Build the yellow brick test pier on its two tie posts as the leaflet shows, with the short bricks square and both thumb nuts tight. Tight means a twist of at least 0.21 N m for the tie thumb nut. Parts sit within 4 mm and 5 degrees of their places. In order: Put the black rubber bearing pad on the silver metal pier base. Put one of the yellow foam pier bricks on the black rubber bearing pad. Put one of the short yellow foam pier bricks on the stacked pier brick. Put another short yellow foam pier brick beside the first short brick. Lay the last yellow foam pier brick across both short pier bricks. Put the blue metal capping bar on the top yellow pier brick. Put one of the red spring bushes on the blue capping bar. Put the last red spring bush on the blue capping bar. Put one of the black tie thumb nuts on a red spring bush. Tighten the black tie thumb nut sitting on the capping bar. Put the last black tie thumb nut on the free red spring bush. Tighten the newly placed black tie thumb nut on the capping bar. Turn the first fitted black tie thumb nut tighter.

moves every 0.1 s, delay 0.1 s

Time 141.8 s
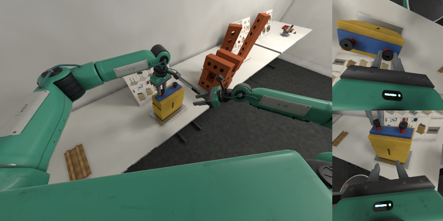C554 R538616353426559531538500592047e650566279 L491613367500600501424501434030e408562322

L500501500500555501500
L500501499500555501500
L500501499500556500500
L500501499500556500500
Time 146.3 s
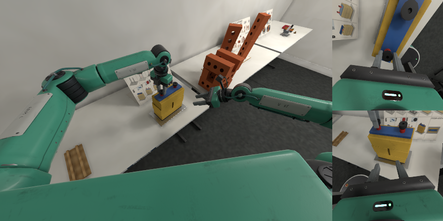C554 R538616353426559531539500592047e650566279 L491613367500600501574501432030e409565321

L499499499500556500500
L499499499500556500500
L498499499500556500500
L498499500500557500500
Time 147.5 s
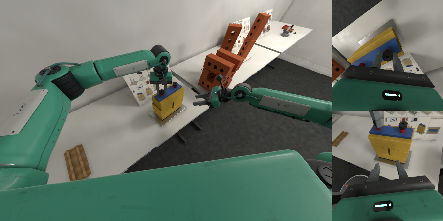C554 R538616353426559531538500592047e650566279 L491614366500600501401500511029e408560322

L499499500500553500500
L499499500500533500500
L499499500500511500500
hold
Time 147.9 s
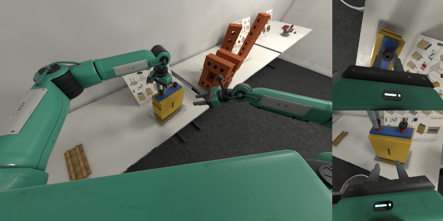C554 R538616353426559531539500592047e650566279 L491614366500600501424500565029e408559322

hold
hold
L499499500500477500510
L499499500500453500500
L500499499500443500500e502506500
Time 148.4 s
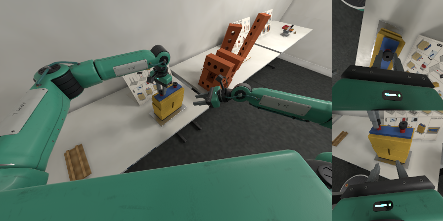C554 R538616353426559531539500592047e650566279 L490614367500600501417500556037e408559322

L500499498501443500500
L499499498501444500500
L499499499500444500500
L499499499500444499500
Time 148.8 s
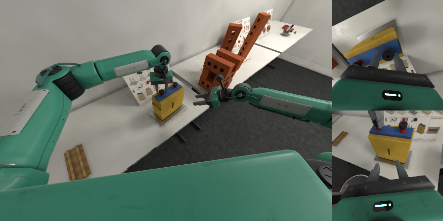C554 R538616353426559531539500592047e650566279 L491614366500600501403500476039e408560321

L499499499500444500500
L499499499500443500500
L500499499501443500500
L499499498501444500500
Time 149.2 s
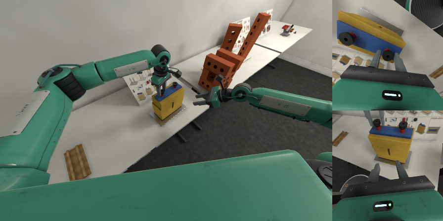C554 R538616353426559531539500592047e650566279 L491613367500600500453500412039e409562321

L499499498500445499500
L499500499500444499500e501510499
L499499499501444500500
L499499499500444500500
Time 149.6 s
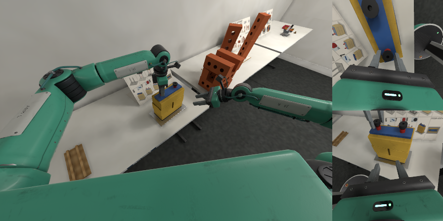C554 R538616353426559531539500592047e650566279 L491614367500600501534500406039e409564321

L500499499500444500500
L499500499500443500500
L499499499501444500500
L499499499501444500500
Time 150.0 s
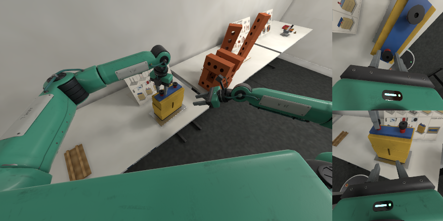C554 R538616353426559531539500592047e650566279 L491614367500600500593500463039e409567321

L499499498500443500500
L499499498500444500500
L499499499500445500500
L500499499500445500500
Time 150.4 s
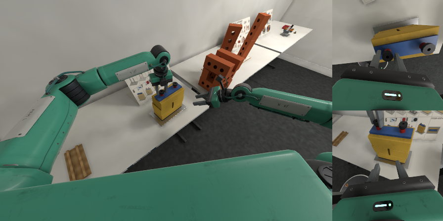C554 R538616353426559531538500592047e650566279 L490614366500600501590500544039e409569321

L500499499500451500484
L499499499500490500500
L499499499500532500500
L499499500500553500500
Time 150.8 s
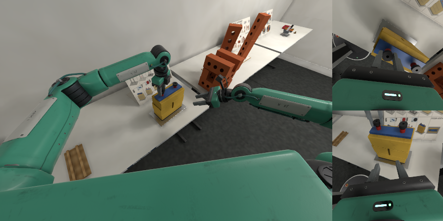C554 R538616353426559531538500592047e650566279 L491614366500600500553500585030e410571321

L500499499500557500500
L499499499500556500492
L499499499500557500500
L499499499500557500500
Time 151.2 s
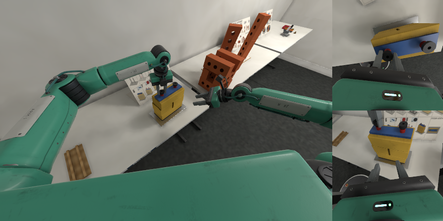C554 R538616353426559531539500592047e650566279 L491614366500600501598500520029e409568321

L499499499500556500500
L499499499500555500500
L499499499500556500500
L499499499500556500500
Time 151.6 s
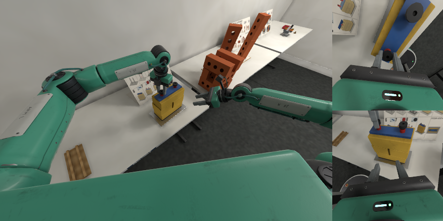C554 R538616353426559531539500592047e650566279 L491614366500600501580501441029e409565321

L499499499500557500500
L499499500500556500500
L499499500500556500500
L499499500500557501500
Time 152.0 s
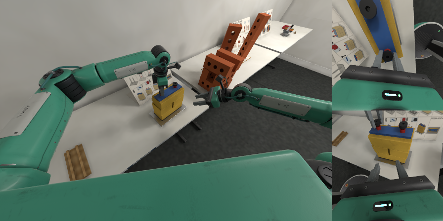C554 R538616353426559531539500592047e650566279 L491614366500600501510501401029e408563321

L499499500500557501500
L499499500500556500500
L499499500500556500500
L499499500500556500500
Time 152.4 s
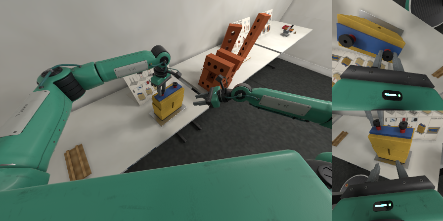C554 R538616353426559531539500592047e650566279 L491614366500600501433501426029e408561322

L499499500500556500500
L499499500500556501500
L499499500500557501500
L499499500500556501500
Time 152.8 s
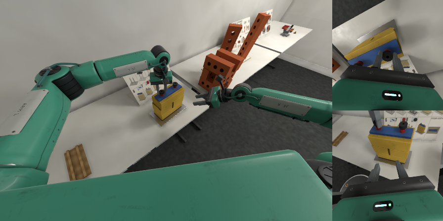C554 R538616353426559531539500592047e650566279 L491614366500600501400500501029e408560322

L499499500500552501500
L499499500500532500500
L499499500500512500500
hold
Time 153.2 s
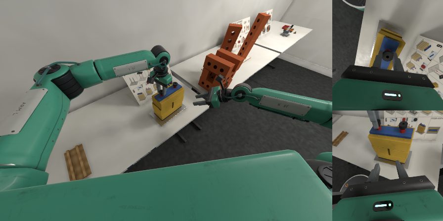C554 R538616353426559531538500592047e650566279 L491614366500600501423500564029e408559322

hold
L499499500500476500510
L499499500500453500500
L499499500500444500500e502507500
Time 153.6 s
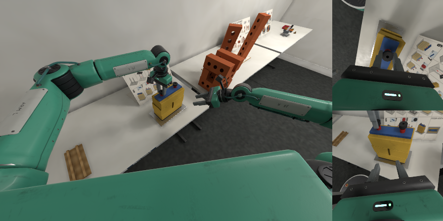C554 R538616353426559531539500592047e650566279 L490614366500600501417500556030e408559322

L500499499500443500500
L500499498501443500500
L499499498501444500500
L499499499500444500500
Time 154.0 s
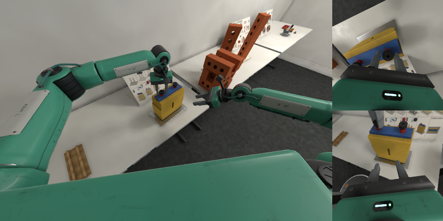C554 R538616353426559531539500592047e650566279 L491614367500600501403500476039e408561321

L499499499500444500500
L499500499500444500500
L499500499501444499500
L499499499501443499500
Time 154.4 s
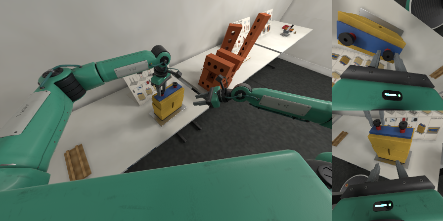C554 R538616353426559531539500592047e650566279 L490614367500600500453500412039e409562321

L499498498500445500500
L499499498500444500500
L500499499500444500500
L499499499500444500500
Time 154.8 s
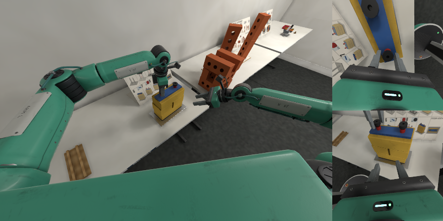C554 R538616353426559531539500592047e650566279 L491614366500600501534501406039e409564321

L499499499501444500500
L499499499501444500500e501508499
L499499499500444500500
L500500498500443500500
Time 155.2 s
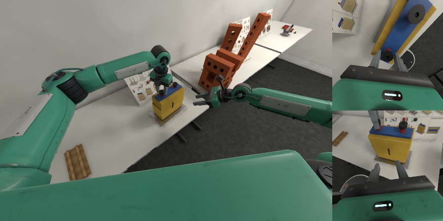C554 R538616353426559531539500592047e650566279 L490614367500600501592500462039e409566321

L500499499501444500500
L499499499501445500500
L499499499500444500500
L499499498500444500500
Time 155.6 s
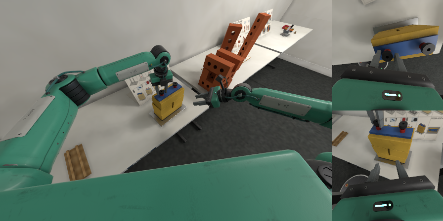C554 R538616353426559531538500592047e650566279 L490614367500600501590500544039e409569321

L499499499500451500484
L499499499500490500500
L500499499500532500500
L500499499500553500500
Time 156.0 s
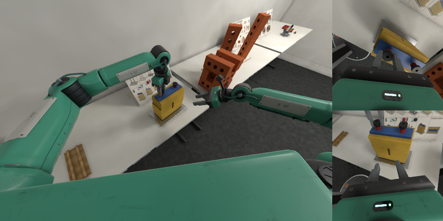C554 R538616353426559531538500592047e650566279 L490614367500600501553500585029e410570321

L500499499500557500500
L499499499500557500492
L499499499500557500500
L499499499500556500500
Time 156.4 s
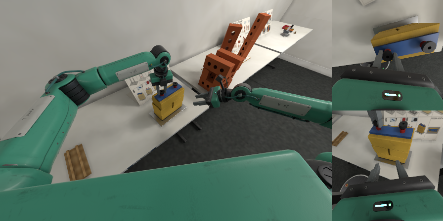C554 R538616353426559531539500592047e650566279 L491614366500600501598500520029e409567321

L499499499500555500500
L499499499500555500500
L499499499500557500500
L499499499500556500500
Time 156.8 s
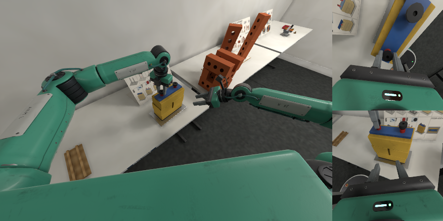C554 R538616353426559531539500592047e650566279 L491614366500600501581500441029e409565321

L499499499500557501500
L499499499500556501500
L499499500500557500500
L499499500500556500500
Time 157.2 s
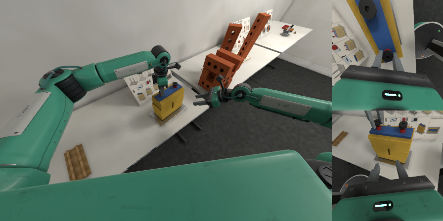C554 R538616353426559531539500592047e650566279 L491614366500600501510501400029e408563321

L499499500500556500500
L499499500500556500500
L499499500500556500500
L499499500500557501500
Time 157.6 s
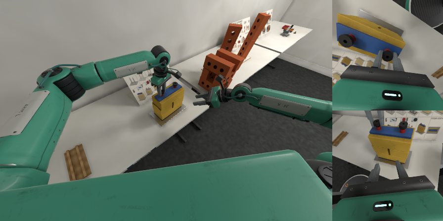C554 R538616353426559531539500592047e650566279 L491614366500600501433501426029e408561322

L499499500500556501500
L499499500500555500500
L499499500500557500500
L499499500500556500500
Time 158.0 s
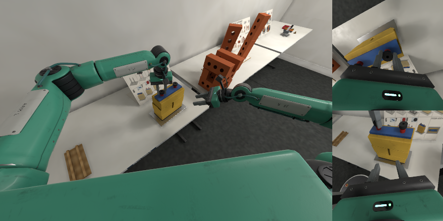C554 R538616353426559531539500592047e650566279 L491614366500600501400500501029e408560322

L499499500500552501500
L499499500500532501500
L499499500500512500500
hold
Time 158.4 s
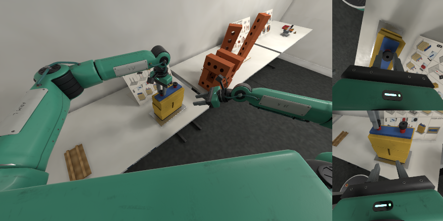C554 R538616353426559531538500592047e650566279 L491614366500600500423500564029e408559322

hold
L500499500501478500510
L500499500501457500500
L499499499500449500500
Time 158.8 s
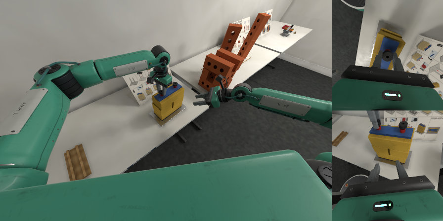C554 R538616353426559531539500592047e650566279 L491614367500600501418500557038e408559322

L499499499500449500500
L499499499500448500500e502506500
L499499498501449499500
L499500499501449500500
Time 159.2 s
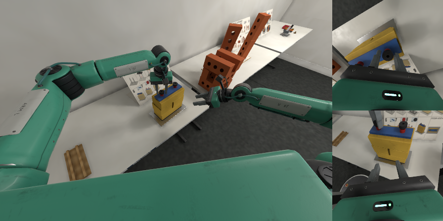C554 R538616353426559531539500592047e650566279 L491614367500600500401500483039e409560322

L499499499500448500500
L500499498500449499500
L499499499500448499500
L499499499500449500500
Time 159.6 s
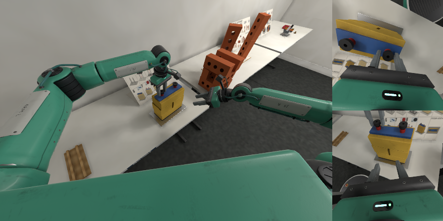C554 R538616353426559531538500592047e650566279 L491614367500600501441501419039e408562321

L499499499500449500500
L499499499501449500500
L499499499501448500500
L499499498500448500500e503508500
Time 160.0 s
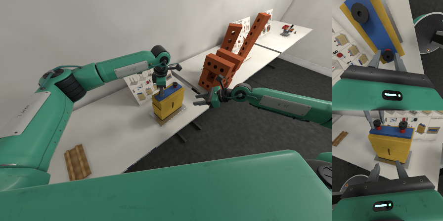C554 R538616353426559531539500592047e650566279 L490614367500600501513501401039e409563321

L499499498500449500500
L499500499500449500500
L500499499501448500500
L500499499501448500500
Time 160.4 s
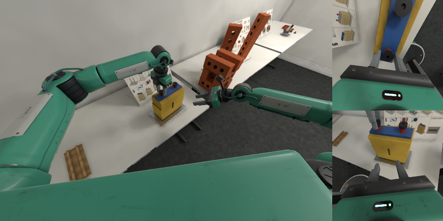C554 R538616353426559531539500592047e650566279 L490614367500600500578500437039e409566321

L499499499501448500500
L499499499500448500500
L499499498500449500500
L499499498500448500500
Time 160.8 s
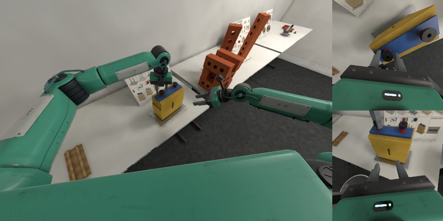C554 R538616353426559531539500592047e650566279 L491614367500600501600500510039e409567321

L499499499500456500484
L499499499500493500500
L500500499500533500500
L500500499500553500500
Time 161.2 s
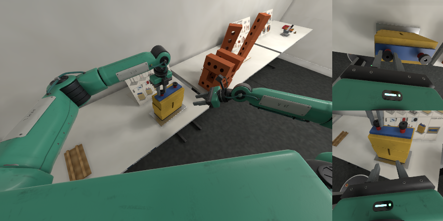C554 R538616353426559531539500592047e650566279 L490614367500600500583500556031e410569321

L500500499500557500500
L499501499500556500490
L499501499500556500500
L499501499500556500500
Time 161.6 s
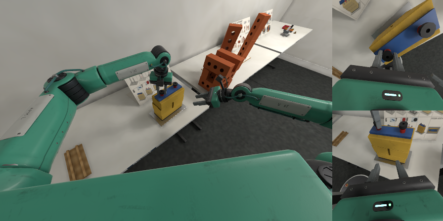C554 R538616353426559531539500592047e650566279 L491614367500600501598500479031e409566321

L499501499500556500500
L499501499500556500500
L499501499500556500500
L499501499500556500500
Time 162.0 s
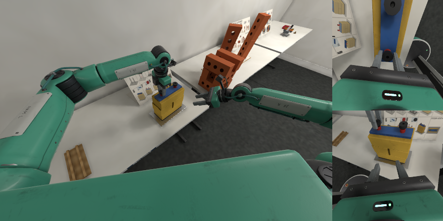C554 R538616353426559531539500592047e650566279 L491614367500600501550501413031e409564321

L499501499500557500500
L498501500500556501500
L498501500500556501500
L498501500500555501500
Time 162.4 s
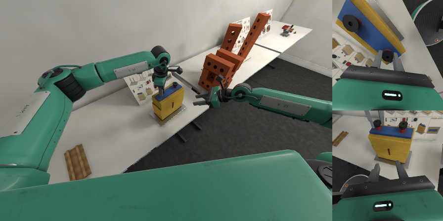C554 R538616353426559531539500592047e650566279 L491614367500600501468501405031e408562322

L499501500499557500500
L499501500499557500500
L499501500500556500500
L499501500501556500500
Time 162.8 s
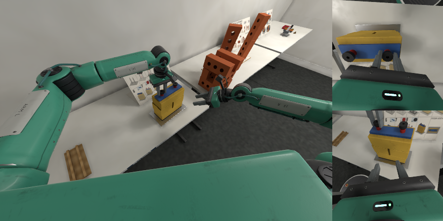C554 R538616353426559531539500592047e650566279 L491614366500600500409501459031e408561322

L499501501501557500500
L499501501500556500500
L499501500500552500500
L499501500501533500500
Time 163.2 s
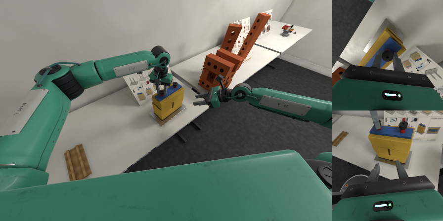C554 R538616353426559531538500592047e650566279 L491614367500600500409500541031e408559322

hold
hold
L500501500500500500500
hold
hold
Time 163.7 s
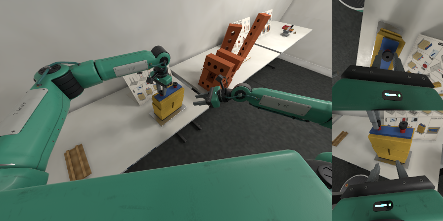C554 R538616353426559531539500592047e650566279 L491615367500600500425500566031e408559322

hold
L500501500501478500510
L500500500501457500508
L499500500500448500500
L499499499500447500500
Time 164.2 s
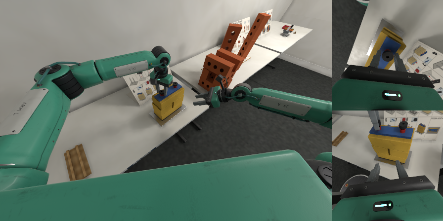C554 R538616353426559531539500592047e650566279 L491615367500600501409499540039e409559322

L499498498501449500500
L499498499501448499500e501506500
L499499499501448499500
L499499499500448500500
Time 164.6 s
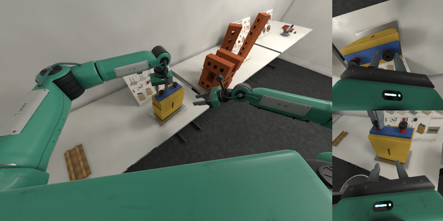C554 R538616353426559531539500592047e650566279 L491614367500600501406500465039e408561322

L499498499500449500500
L499499499500449500500
L499499498500449500500
L499499498501449499500
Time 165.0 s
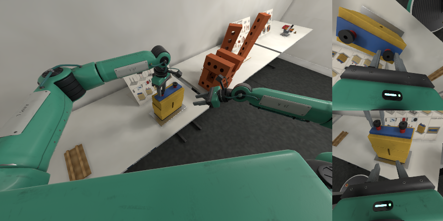C554 R538616353426559531539500592047e650566279 L491614367500600501458500409039e409562321

L499499499501449499500
L499499499500448500500
L500499499500449500500
L500499499501449500500
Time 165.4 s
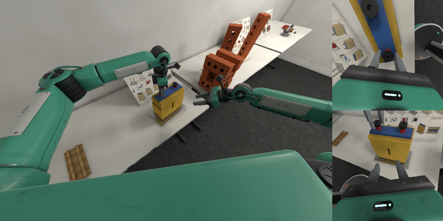C554 R538616353426559531539500592047e650566279 L491614366500600500533500405039e409563321

L499499499501448500500e503508500
L498499499500449500500
L499500499500449500500
L499499499500448500500
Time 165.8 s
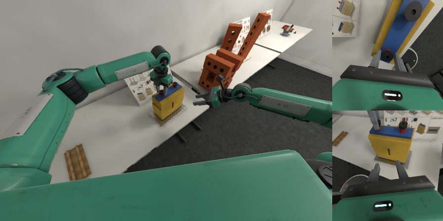C554 R538616353426559531539500592047e650566279 L490614367500600501589500454039e409566321

L499499498500449500500
L499499498501456500484
L500500499501491500500
L499500499500529500500
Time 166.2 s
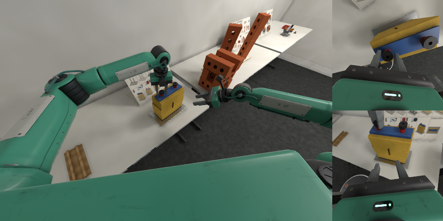C554 R538616353426559531538500592047e650566279 L490614366500600501597500525038e409568321

L499500499500548500500
L499501499500552500500
L499501499500552500500
L499501499500551500490
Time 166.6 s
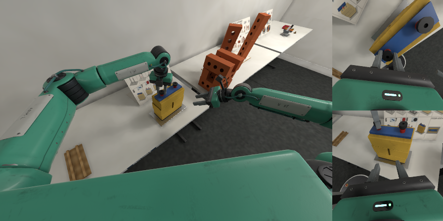C554 R538616353426559531539500592047e650566279 L491614367500600501595500469030e409566321

L499501499500552500500
L499501499500552500500
L499501499500552501500
L499501499500552501500
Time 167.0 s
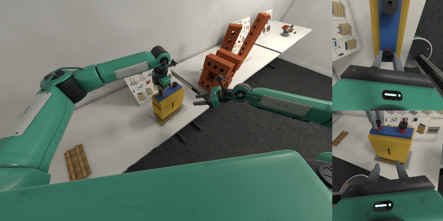C554 R538616353426559531539500592047e650566279 L491614367500600501547501412030e408564321

L499501500500552500500
L499501500500552500500
L499501500500551500500
L499501500500551500500
